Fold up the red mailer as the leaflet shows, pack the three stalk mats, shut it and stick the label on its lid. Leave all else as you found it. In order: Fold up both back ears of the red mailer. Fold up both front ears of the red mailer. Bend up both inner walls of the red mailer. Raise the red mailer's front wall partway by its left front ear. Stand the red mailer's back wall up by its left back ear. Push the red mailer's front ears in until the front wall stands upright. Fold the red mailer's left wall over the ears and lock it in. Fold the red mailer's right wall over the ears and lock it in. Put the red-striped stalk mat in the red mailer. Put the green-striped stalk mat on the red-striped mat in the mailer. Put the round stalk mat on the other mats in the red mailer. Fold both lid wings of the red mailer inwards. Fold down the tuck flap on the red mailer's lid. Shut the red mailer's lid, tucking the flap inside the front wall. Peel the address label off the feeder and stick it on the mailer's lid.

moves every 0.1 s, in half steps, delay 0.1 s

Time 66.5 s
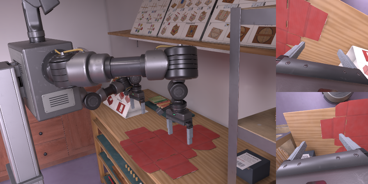C518 R534634497500600500445500584110e530542441 L489652630500600500445500584110e424616595

hold
L502498501
L505496503504504497500
L515490506507508495500
L528482507511514492500
L539474511516520490500
L550466512522526489500
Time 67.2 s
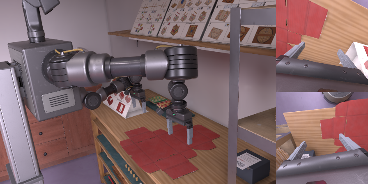C518 R534634497500600500445500584110e530542441 L492650631503600504450498587110e424616596

L560460510525532486500
L569452506529538483500
L576448501532544481500
L580444494534550482500
L581444487538556483500
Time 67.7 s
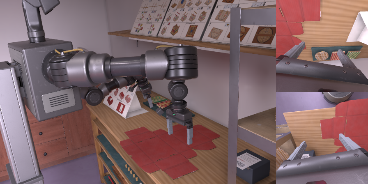C518 R534635497500600500445500584110e530542441 L508639633521595524477480595110e427611603

L580446476539560486500
L576452465539564489500
L570462455542570492500
L559476447542574497500
L545494442542576501500
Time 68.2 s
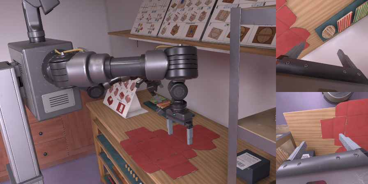C518 R534635497500600500445500584110e530542441 L528627626548580537524448582110e430602613

L531512440541578508500e503462542
L517530437538580513500e506454541
L503544437536580518500e508450538
L489556438532578521500e509448534
L477562443527576525500e513448527
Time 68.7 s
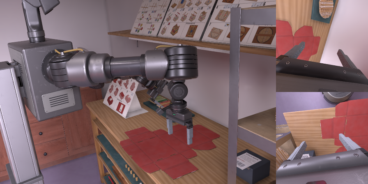C518 R534634497500600500445500584110e530542441 L536631610564573524569431524110e432591623

L466566453524574528500e515446523
L453568465520572531500e517442520
L444564482518564531500e516440517
L437558504515560532500e518438514
L435546525512552533500e516436513
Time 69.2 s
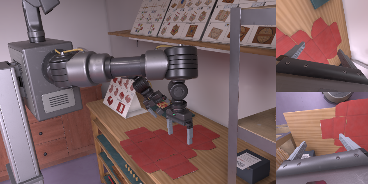C518 R534634497500600500445500584110e530542441 L528646600555583504579449466110e436577629

L435532543512544533500e518434509
L439516557510536532500e518434505
L446502566510530530500e514434503
L450490575508524529500e512434499
L454480577507518526500e513436497
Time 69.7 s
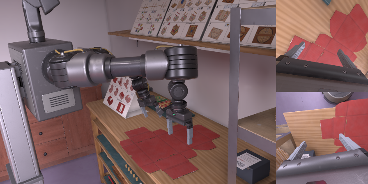C518 R534634497500600500445500584110e530542441 L510655611527596496567478429110e439560631

L456472576506514523500e507442499
L460468574505510521500e503448499
L466466566504508518500e506454496
L469464560503506515500e503458499
L474468550503504513500e502466496
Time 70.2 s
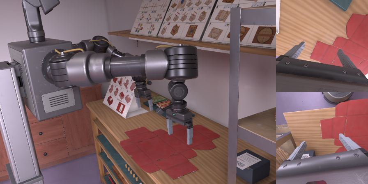C518 R534634497500600500445500584110e530542441 L500648631507600499561495421110e441546631

L478472543503502511500e502474496
L484476530503502508500e502480496
L489484521e499486497
L495492511501500503500
hold
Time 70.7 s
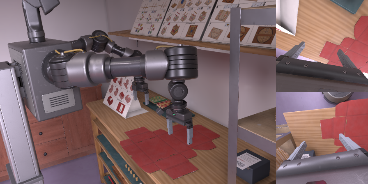C518 R534635497500600500445500584110e530542441 L495642641499600501559501419110e441539631

R500498500
hold
hold
hold
B499500492
B497500475
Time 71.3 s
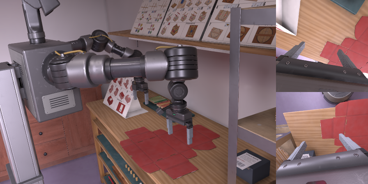C518 R534634497500600500445500584110e530542441 L494641641499600501559502419110e441539631

R500500496 B494500458
L502496492 B493500449
B493500450
B494500459
B497500477
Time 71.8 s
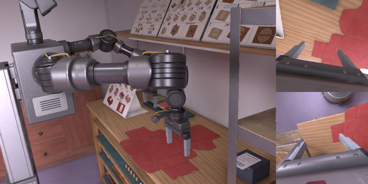C518 R528635473500600500458500591110e516542419 L510641622499600501546502411110e456539620

L497502510
R502498510 L499504511
R501500507
hold
R498500495
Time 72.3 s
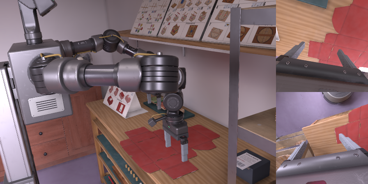C518 R526634468500600500462500592110e512542414 L514642618499600501543502410110e460539617

hold
hold
hold
hold
hold
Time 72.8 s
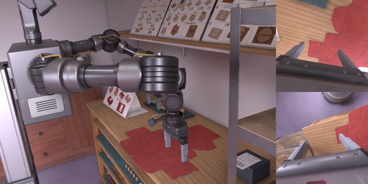C518 R526634468500600500462500592110e512542414 L514641617499600501543502410110e460539617

Re498502499 Le499500502
hold
R500498500e497508496 L500498500e498504504
Re497510496 Le496504503
Re497514496 Le496508503
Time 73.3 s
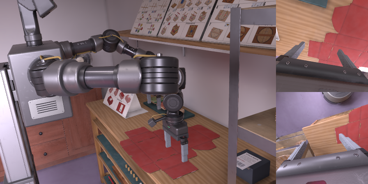C518 R526634468500600500462500592110e512543414 L514641617499600501543502410110e459539617

Re497514496 Le494506504
Re497514496 Le494508504
Re496518495 Le495510502
Re496518495 Le495510502
R497498501e496518498 L500498500e493510501
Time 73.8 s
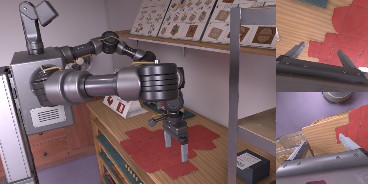C518 R526634468500600500462500592110e511547413 L514641617499600502543502410110e458541618

Re496518498 Le493512501
Re495518497 Le494512499
Re495518497 Le494512499
R500500500e496518500 Le494512499
Re496516500 Le495512497
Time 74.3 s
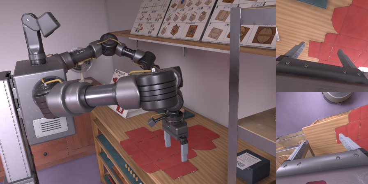C518 R526634468500600500462500592110e509552412 L514641617499600501543502410110e456544618

Re496512500 Le493512496
Re493508501 Le493514496
Re493508501 Le493516496
R500500500e490508502 Le494516495
Re490508502 L500500500e492516494
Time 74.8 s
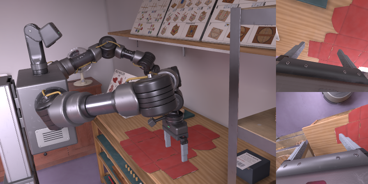C518 R526634468500600500462500592110e508555412 L514641617499600501543502410110e455548618

R500500500e490508502 Le494514495
Re493506501 Le496512495
Re495504502 L499502502e497508496
Le499508497
R500502500
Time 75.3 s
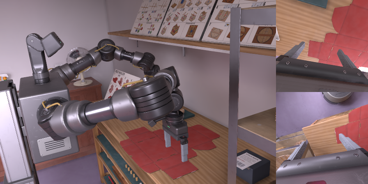C518 R526634468500600500462500592110e506557412 L514641617499600501543502410110e453551616

hold
hold
hold
R507512517501472498500e501482516 L500510500
R515522532502446496500e502470530 L500522500
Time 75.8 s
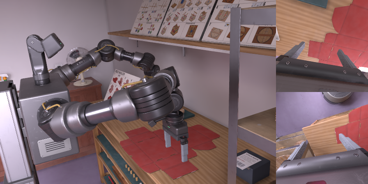C518 R526635468500600500460500592110e506557412 L514641617499600501543502410110e453552616

R519524541503434495500e508478538 L500528500e504526509
R519524541503432495460e512496533 L499528502500500500460e505528512
R520526540502432496460e517506533 L500526500500500500460e503526511
R519528537502434496460e516508535 L501526498500500500460e504524509
R518528539501432494460 L498526499500500500460e504526509
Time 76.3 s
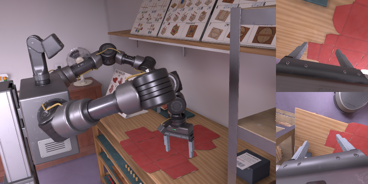C518 R531641478502600502415501553085e508554421 L514648617499600501543502410089e454557618

R520524540501432494460 L499526502500500500460
R519524541498434495460 L499526502500500500460
R522526540498434495460 L500526500500500500460
R520528540498432495466 L501526498500500500460e503528508
R522526540498432495500 L501526498500500500465e503530508
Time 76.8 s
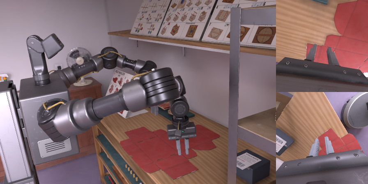C518 R536647488505600504400505501020e512556431 L514654617499600501543502410035e455563619

R521524542497432496500 L499526502
R521524542496432495500 L499526502
R523526543496432495500 L498526499
R523528543496434495500e512522551 L498526499
R525528544495432497500 L500526500
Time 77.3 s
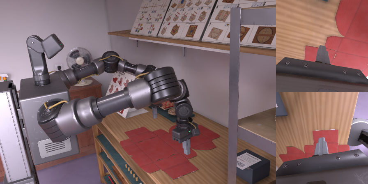C518 R542655500505600504422507438000e516559444 L514662617499600501543502410000e456569620

R525528544494432499500e509528556 L500526500
R524526546496432500500e507528557 L500526500
R524526546496432500500e503524560 L500526500
R526528545496434500500e501528564 L500526500
R525528547496432500500e499534567 L500524500
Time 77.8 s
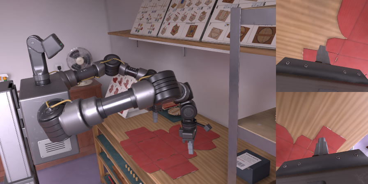C518 R549662511503600502472503404000e518565460 L514669617499600501543502410000e457574620

R525528547496432500500e497538568 L500514500
R525528547495432502500e490536576
R527528548495432502500e486546585
R525526547496438503500e481550580 Le499506506
R516518531497460501500e485534555
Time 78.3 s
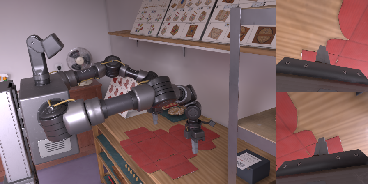C518 R556670524501600499532499405000e516575480 L514671617499600501543502410000e458576620

R506508510498484499500e494514520
hold
R499498497
hold
hold
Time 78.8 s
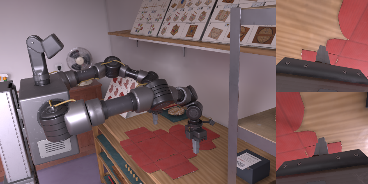C518 R557671526501600498543498410000e514580487 L514671617499600502543502410000e458577620

R501520503 L501522503
R501538503 L501542503501498498500
R499540502 L500542500
R499530502 L499530502
R499522502 L499520502
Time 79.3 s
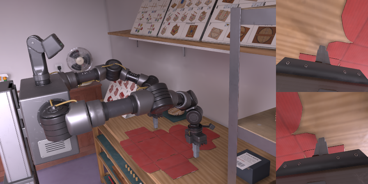C518 R557677527501600498543498410000e514584488 L514677617499600502544502410000e458581620

R498518499 L498518499
R501512498 L501512498
hold
hold
R501504503 L502506496
R499502506 L504504493
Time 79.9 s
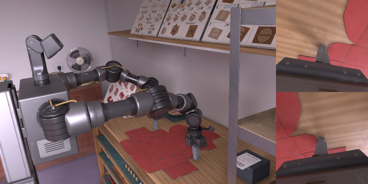C518 R557680527501600498543498410000e513587489 L514680618500600502544502410000e458584620

R495502513 L507504486
R493502519 L511504479
R492498516502500501500 L510500480
R495494511 L506496483
R495480509 L507482486498502499500
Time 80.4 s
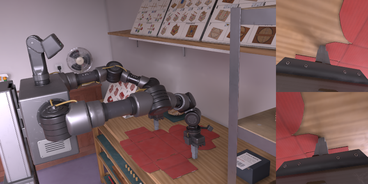C518 R556680529501600498543498410000e513587491 L515680616499600502544502410000e459584618

R493468514 L506468483
R490460520 L508460480
R490466520 L507464481
R498490504 L502490496
R507520486 L494518512
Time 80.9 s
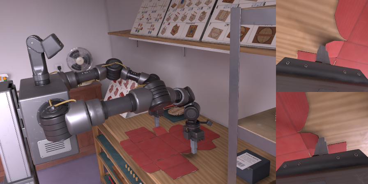C518 R555673531501600498542497409000e512582491 L516673614499600503543503410000e460579617

R508536484 L492536516
R505536491 L497534510
R497520505 L502520496498500499500
R492502512504500502500 L505502487496500498500
R491476518505500503500 L507476481495500497500
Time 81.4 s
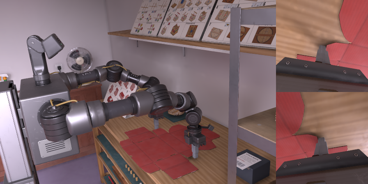C518 R556679529500600499543499410000e513586490 L515679616499600501543502410000e459583619

R487456525508500502500 L512456472493500496500
R478446543510498503500 L520446456491500495500
R470450559512498506500 L528450440488500494500
R465470572515500510500 L536470426482502491500
R466494575518500509500 L537496424480502492500
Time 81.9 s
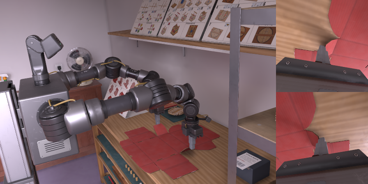C518 R553668536499600505543505410000e513579489 L518668609503600496544495410000e459577618

R470510568520500510500 L534510434481500493500
R473522558518500509500 L528522440484498492500
R477536544 L520536452
R482548536500500500500 L516546465500500500500
R489550521484500492500 L510548480514502507500
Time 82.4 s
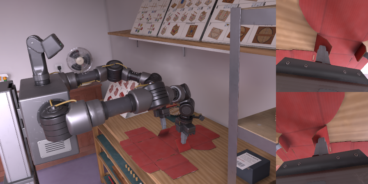C518 R545672552491598518542520412000e511584494 L526672592509598482543480412000e461583614

R495542509473500486500 L505542491525500513500
R499522502479500489500 L502522496522500509500
R500508500 L500510500
R502482496507500504500 L498484504494500499500
R505448489516500508500 L495448511483500494500
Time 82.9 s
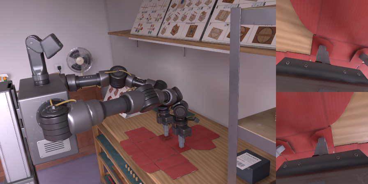C518 R544678555498600505543505410000e503590508 L527678590503600496543495410000e467587598

R510410471514500507500 L484412523486500493500
R499398454 L465398529e460420578
R471426433498500499500 L430426522502500501500e453432579
R446464416495500497500 L401464510505500503500e445454584
R432492409493500496500 L387494501506500505500e445476580
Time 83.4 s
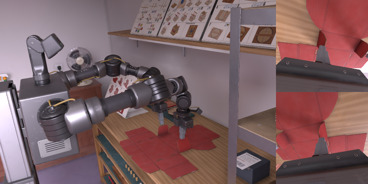C518 R544662548494599512543514411000e513575488 L522662594507599488543487411000e458573618

R429504410492500498500 L386506500506500505500e450484567
R426518412492500498500 L386516498507500504500e459498553
R425528414492500498500 L385528497509500505500e466510545
R427538415490500497500 L387536496508500506500e472516537
R430542417490500497500 L390540495506500505500e476516528
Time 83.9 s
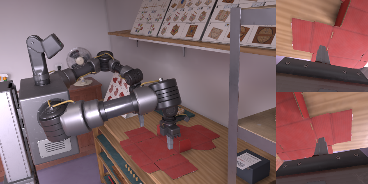C518 R524663523499600506543506410000e519573462 L491663594504600496543495410000e446570635

R430544417492500498500e502508456 L392542496506500505500
R430542421492500498500e502506465 L397544494506500505500
R447544446e503518481 L425546493
R468546475e503530499 L459546492
R486534493 L485532494
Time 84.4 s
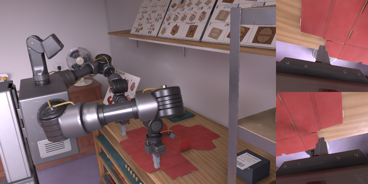C518 R507674504501600499543499410000e520577452 L465674593500600501543501410000e442576640

hold
hold
hold
hold
R499510497 L498510499502500501500
